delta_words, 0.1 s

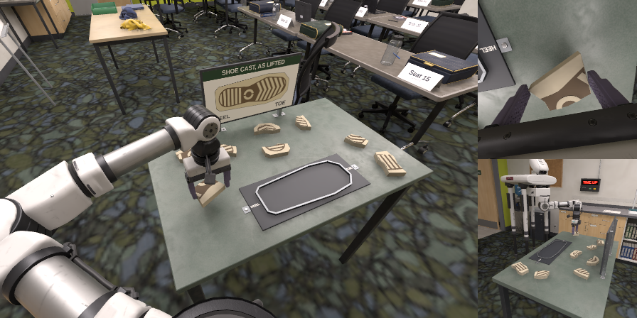R -81 505 401, 0 100 -1, -90 0 -43, 89. Base. Head -9 44. Camera 578, 0 69 72, 100 0 0

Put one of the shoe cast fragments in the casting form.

R right 17 up 8 away 5 ccw 10 close 16 B500500500
